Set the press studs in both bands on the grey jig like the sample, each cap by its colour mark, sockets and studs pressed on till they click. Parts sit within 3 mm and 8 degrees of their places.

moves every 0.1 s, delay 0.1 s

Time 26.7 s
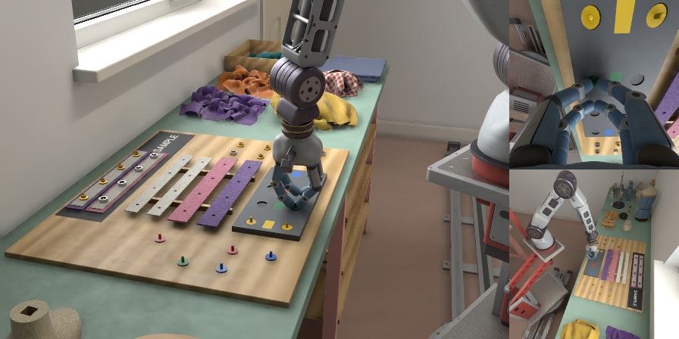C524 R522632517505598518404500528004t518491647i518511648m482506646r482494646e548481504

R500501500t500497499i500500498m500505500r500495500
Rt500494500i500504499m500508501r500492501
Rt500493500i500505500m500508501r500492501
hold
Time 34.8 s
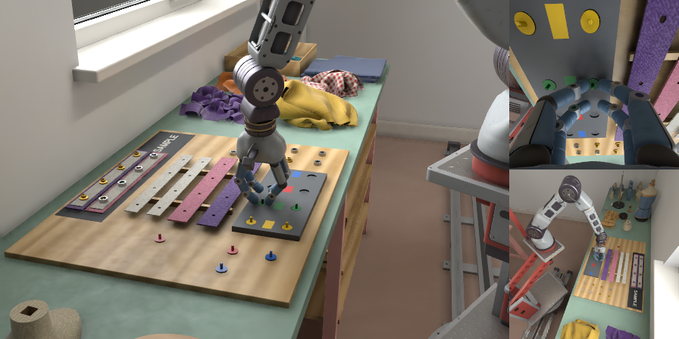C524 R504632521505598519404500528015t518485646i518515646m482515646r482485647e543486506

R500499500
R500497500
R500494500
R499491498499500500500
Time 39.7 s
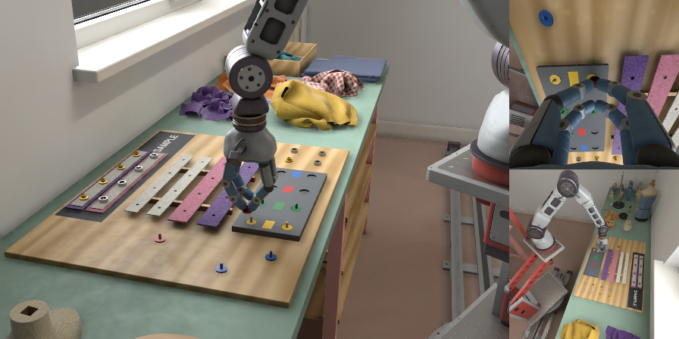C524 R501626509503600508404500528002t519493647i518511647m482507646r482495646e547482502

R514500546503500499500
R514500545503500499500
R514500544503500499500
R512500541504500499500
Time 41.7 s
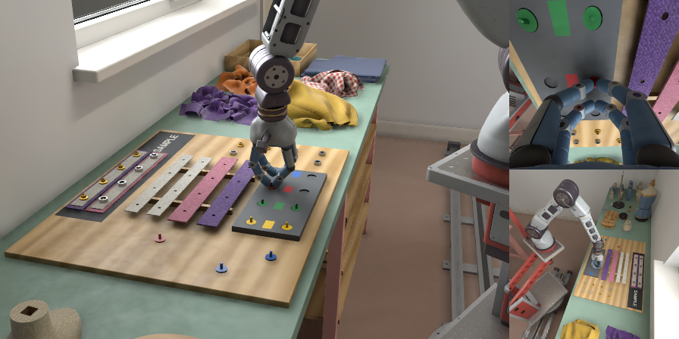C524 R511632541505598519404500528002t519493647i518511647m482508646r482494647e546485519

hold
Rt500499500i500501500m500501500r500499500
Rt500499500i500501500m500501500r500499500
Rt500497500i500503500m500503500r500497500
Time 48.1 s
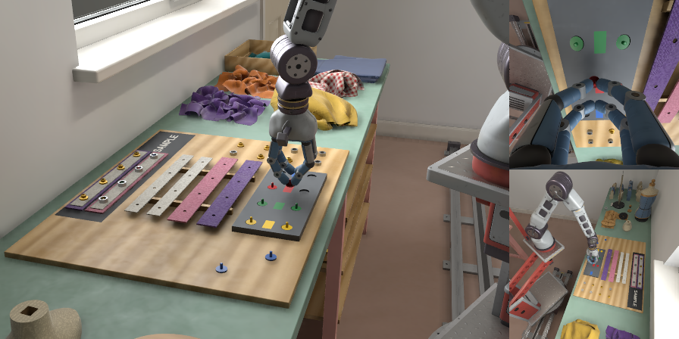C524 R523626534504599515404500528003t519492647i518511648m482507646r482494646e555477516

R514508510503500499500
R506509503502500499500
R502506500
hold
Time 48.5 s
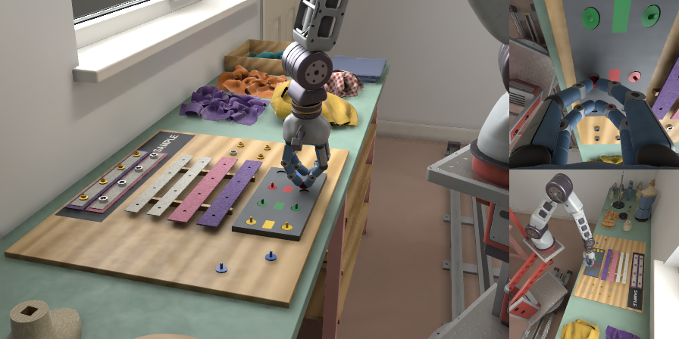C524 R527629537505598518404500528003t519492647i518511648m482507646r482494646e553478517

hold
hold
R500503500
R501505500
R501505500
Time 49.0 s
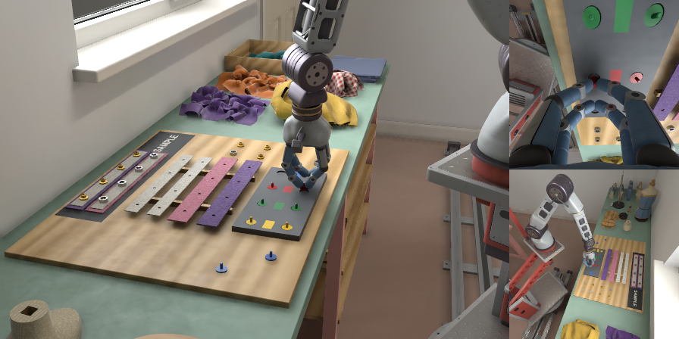C524 R528631537505598518404500528003t519492647i518511648m482507646r482494646e552479518

R500504500
R499503498
R499501497i500491496
Rt500502498i500494497m500499499r500500499
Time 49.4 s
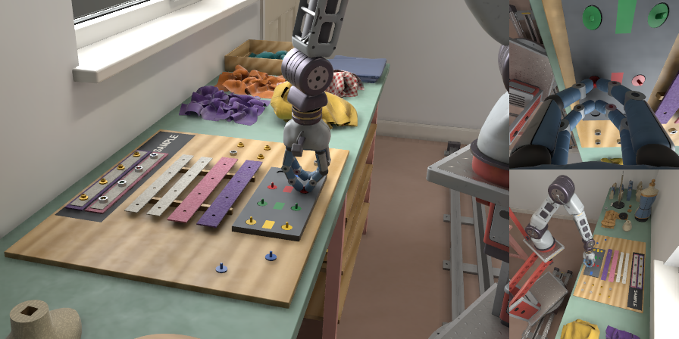C524 R527632536505598518404500528003t518492647i518511648m482507646r482494646e551480517

R500501499t500496499i500500498m500504500r500495500
Rt500493499i500504498m500508500r500491500
R500501500t500492500i500505499m500508501
Rr500494501
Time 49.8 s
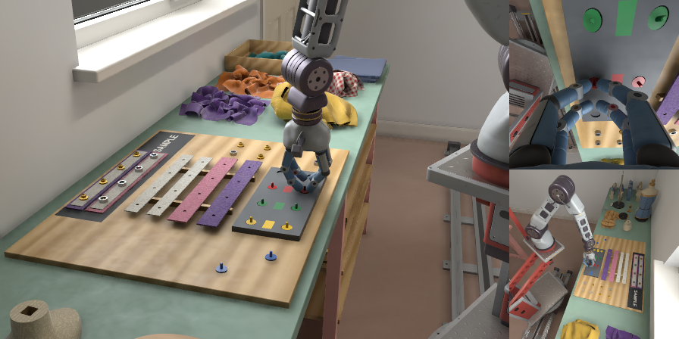C524 R527632536505598518404500528014t518485647i518514646m482514646r482487646e551480517

Rt500498500i500502500
R500499500
R500496500
R500493499
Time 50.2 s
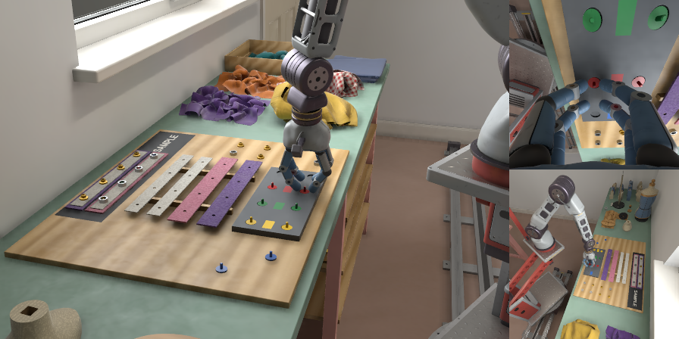C524 R527631536505598518404500528016t518484646i518515646m482515647r482485647e552480517

R499492496499500500500
R497491492498500501500
R494493482497500501500
R491497471497500500500
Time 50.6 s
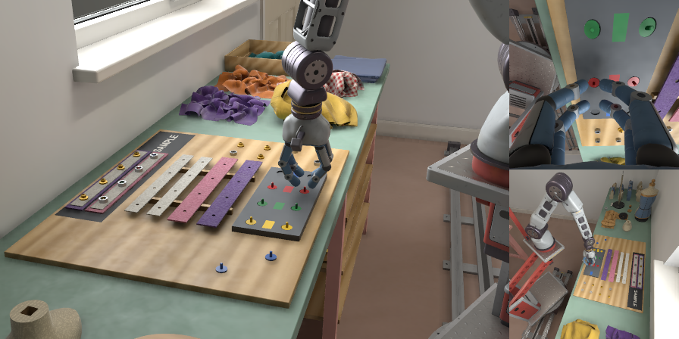C524 R526628532504599515404500528016t518484646i518515646m482515647r482485647e554477515

R487499461497500501500
R485500453497500501500
R485500450497500501500
R485501450497500501500
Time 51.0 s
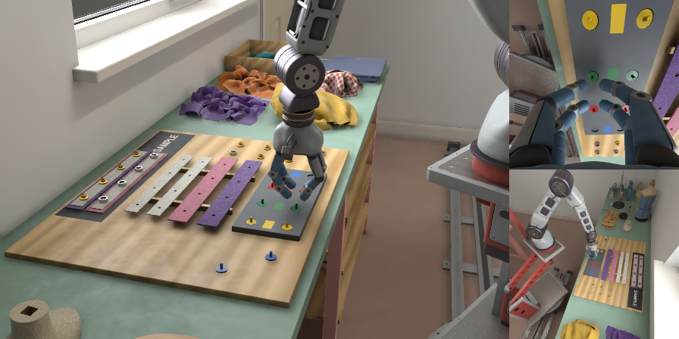C524 R520628512503599511404500528016t518484646i518515646m482515647r482485647e552477503

R484500450496500501500
R484500450496500501500
R485500452496500501500
R486501455497500501500
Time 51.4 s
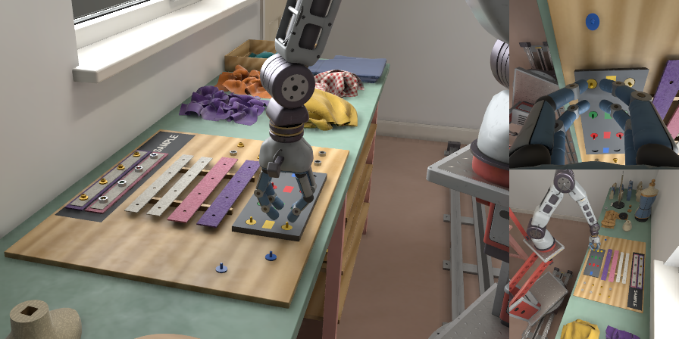C524 R513628490502600507404500528016t518484646i518515646m482515647r482485647e550479490

R488502462497500501500
R491504470496500501500
R495506483496500501500
R497507493497500501500
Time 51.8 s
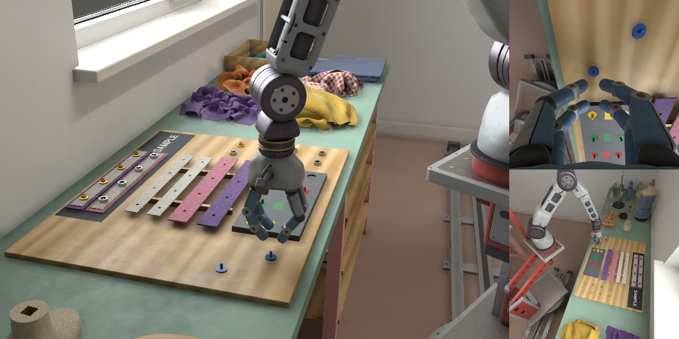C524 R509630476500600502404500528016t518484646i518515646m482515647r482485647e548481484

R499504498
hold
R500500500
hold
R500501500
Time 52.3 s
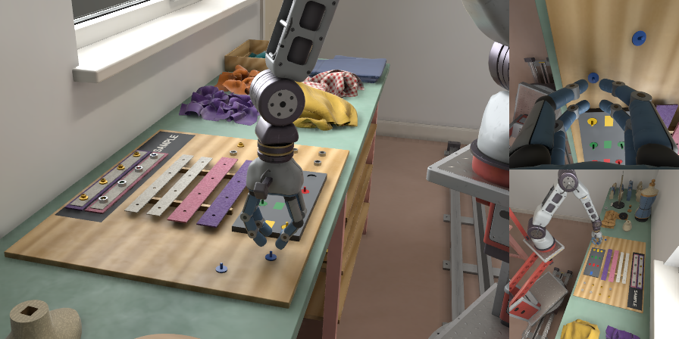C524 R509630476500600501404500528016t518484646i518515646m482515647r482485647e548482484

R500507500
R500512500499500500500
R501512500
R501507500t500501500i500499500m500498500r500502500
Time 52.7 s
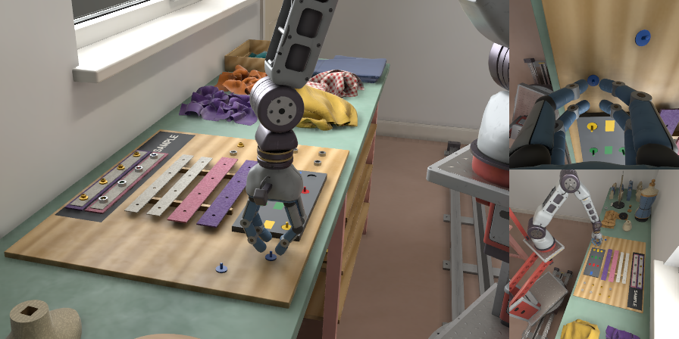C524 R509634476500600500404500528016t518484646i518515646m482515647r482485647e545485484

R500504500t500505500i500496500m500495500r500506500
R500502500
R500501500t500505500i500495500m500494500r500506500
Rt500505500i500495500m500494500r500506500
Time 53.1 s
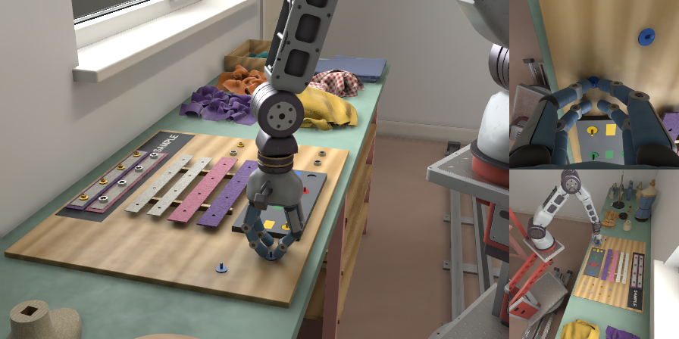C524 R509636476500600500404500528006t518490646i518511647m482510647r482491647e544485483

Rt500505500i500495500m500494500r500506500
Rt500501500i500498499m500498499r500502499
R500501500t500503498i500494497m500496497r500505497
hold
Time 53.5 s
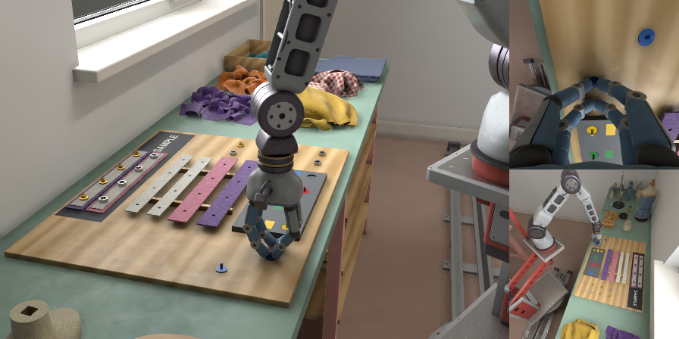C524 R509636476500600500404500528005t518491647i518511647m482507646r482494647e544485483

Rt500505498i500492498m500494498r500506498
hold
R500500500
R500497500
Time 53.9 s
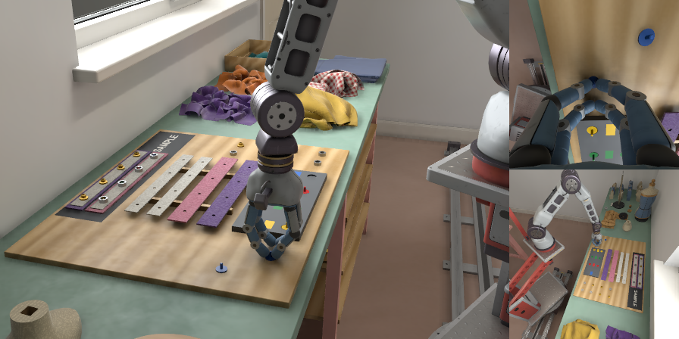C524 R509635476500600500404500528004t518491647i518511648m482507646r482494647e544485483

R500494500
R500488500501500500500
R501484502502500499500
R504482512503500499500
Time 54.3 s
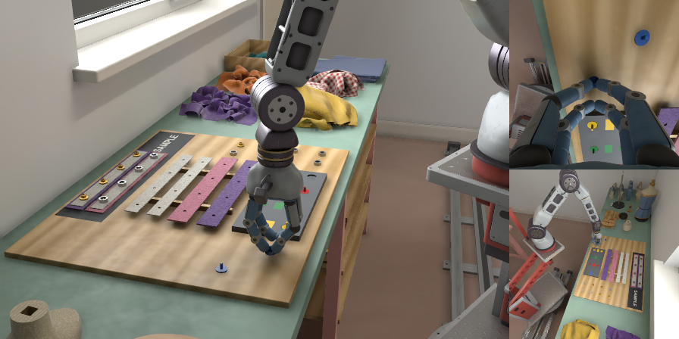C524 R509631476500600501404500528004t518491647i518511648m482507647r482494647e547482484

R507483524503500499500
R511489537503500499500
R514497547
R515500551502500499500
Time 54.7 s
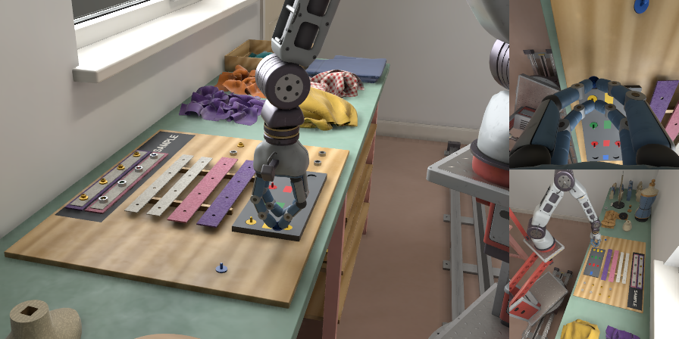C524 R514626495502600505404500528004t518491647i518511648m482507647r482494647e552477492

R515500551503500499500
R515500551503500499500
R515499551503500500500
R516500551503500499500
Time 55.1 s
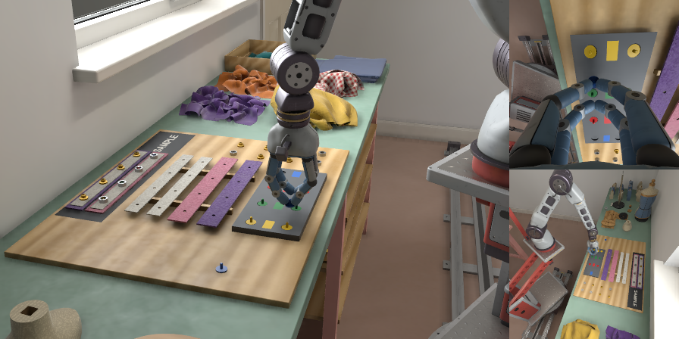C524 R520626514502600508404500528004t518491647i518511648m482507647r482494647e554476505

R515500551503500499500
R515500551503500499500
R515500550503500499500
R515500549503500499500
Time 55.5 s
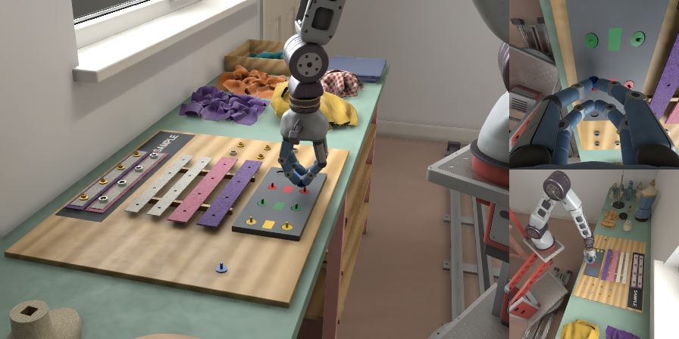C524 R528626540504599512404500528004t518491647i518511648m482507647r482494647e557476519

R514500546503500499500
R511502539503500499500
R508505530504500499500
R505507517
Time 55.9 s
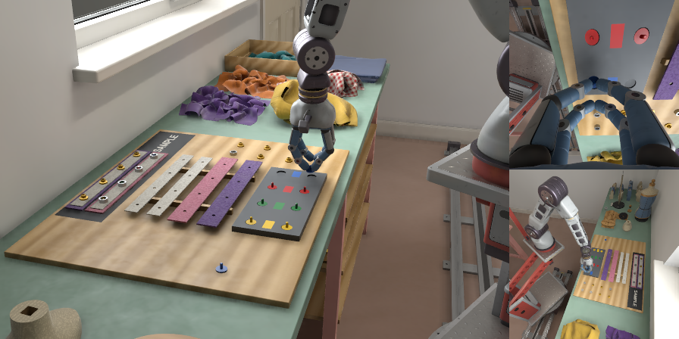C524 R532627554505599516404500528004t518491647i518511648m482507647r482494647e559477529

R502508507503500500500
R500505502
hold
hold
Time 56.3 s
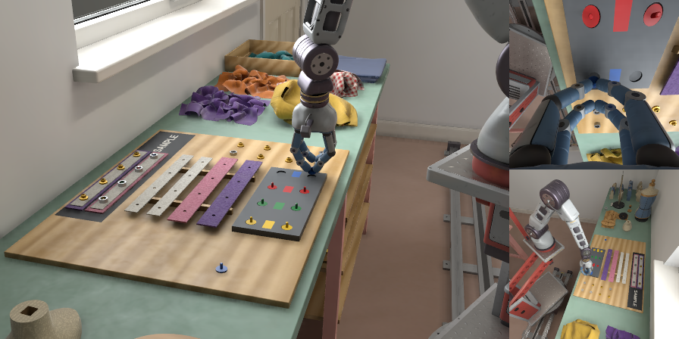C524 R533629556505598518404500528004t518491647i518511648m482507647r482494647e558479530

hold
R500503499
R500506499
R500506499
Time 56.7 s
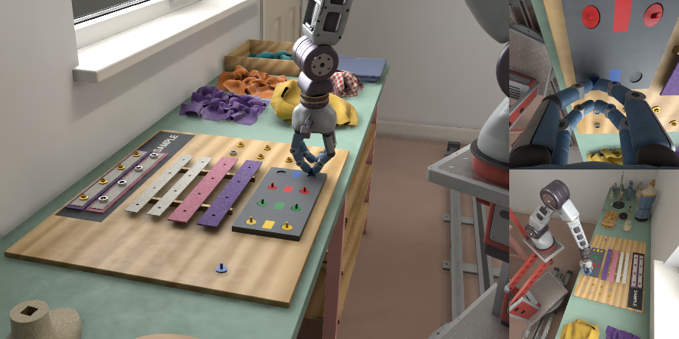C524 R533631556505598519404500528004t518491647i518511648m482507647r482494647e557480531

R500504500
R499502498
R499501497i500493497
Rt500502499i500496497m500498498r500502498
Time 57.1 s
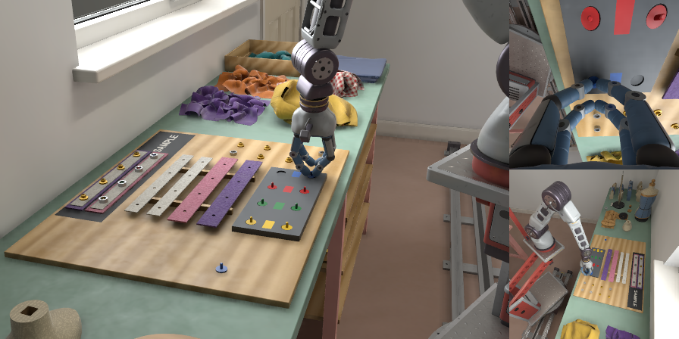C524 R532632555505598519404500528004t518491647i518511648m482507647r482494647e556480530

R500501500t500497499i500501498m500504499r500495499
Rt500494500i500504499m500508500r500491500
Rt500493500i500505500m500508501r500491501
Rr500494501
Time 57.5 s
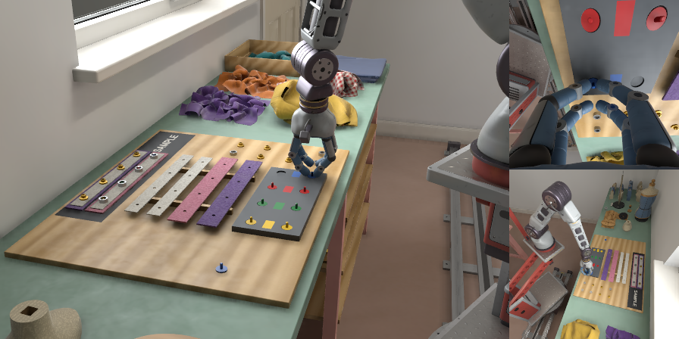C524 R532632555505598519404500528012t518486646i518513646m482513646r482487646e556481531

Rt500498500
hold
R500497500
R500494499
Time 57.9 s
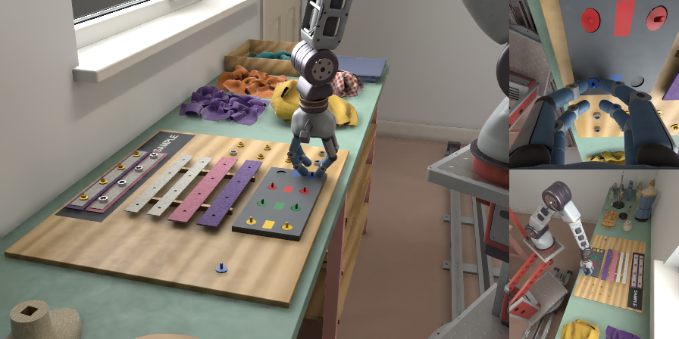C524 R532631555505598519404500528016t518484646i518515647m482515647r482485647e556480530

R499491496499500500500t500501500
R496491492498500500500
R491493483498500501500
R486497472498500501500
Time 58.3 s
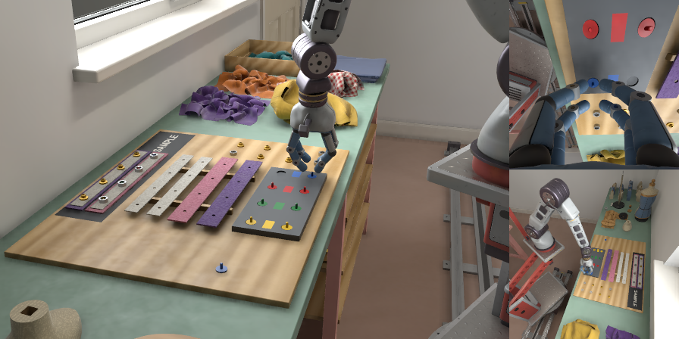C524 R530628551504599516404500528015t518485646i518515647m482515647r482485647e558478527

R481499462498500500500
R477500456497500500500
R476501452497500501500
R476501452498500501500
